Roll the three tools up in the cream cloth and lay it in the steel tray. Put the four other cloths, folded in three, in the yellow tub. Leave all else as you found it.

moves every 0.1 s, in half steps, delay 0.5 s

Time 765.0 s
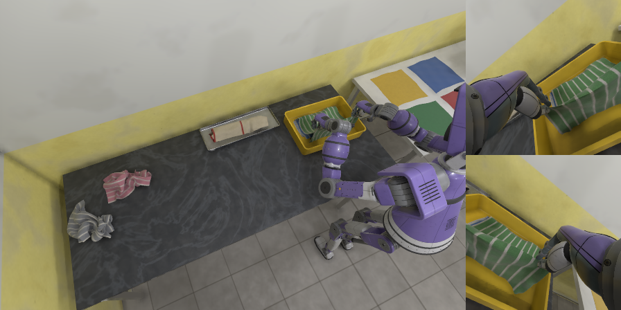C561 R670790470495599514467485593000t515542624i524552626m504551626r488547622e746776417 L614790450495599514533515407000t515461624i524450626m503452624r487453622e611781356

hold
hold
hold
hold
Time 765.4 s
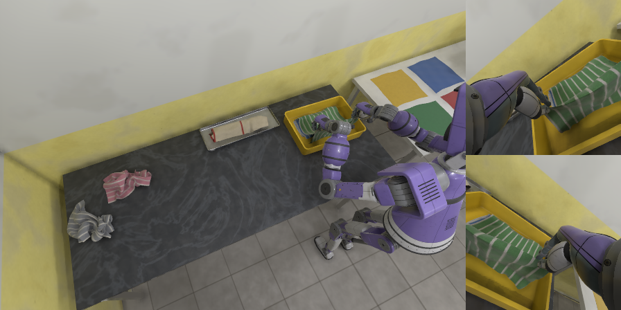C561 R670790469495599513467486593000t515542624i524552626m504551626r488547622e746776417 L615790450495599513533514407000t515461624i524450626m503452624r487453622e612781355

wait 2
R497494508 L497492508
R496488516502500501500 L495486515502502501500
R493482525504500499500 L493482525504502499500
R490484533506502500500 L490484533506500500500
R487494542506502502500 L487492542506500502500
R488506547506500502500 L488506547506500502500
R488518547506500502500 L488518547506500502500
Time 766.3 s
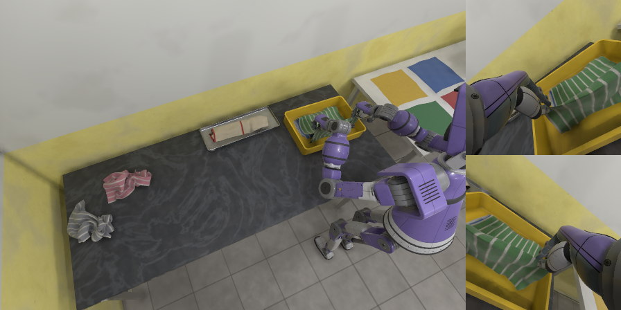C561 R669789471495599514467485593000t515542624i524552626m504551626r488547622e746775418 L614789451495599514533514407000t515461624i524450626m503452624r487453622e611780357

R488524545506500502500 L487526542506500502500
R488528540506500502500 L488528540506500502500
R488532538506500502500 L488532538506500502500
R489534536506500502500 L491534537506500502500
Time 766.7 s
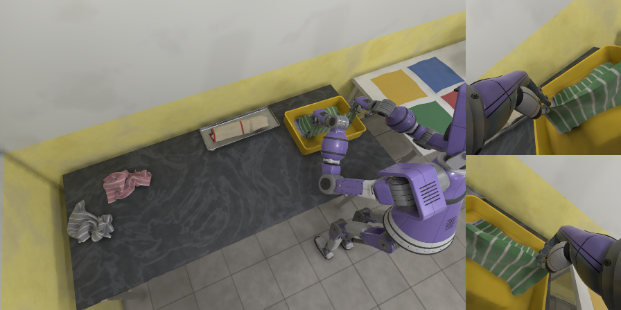C561 R667788479495598517468482593000t515542624i524552626m504551626r488547622e742773421 L612787460494598517532518407000t515461624i524450626m503452624r487453622e612778362

R489536536505500504500 L491536537508500503500
R490538535507500505500 L490536535508500503500
R490540533508500503500 L490540533506500502500
R491540531506500502500 L490540533506500502500
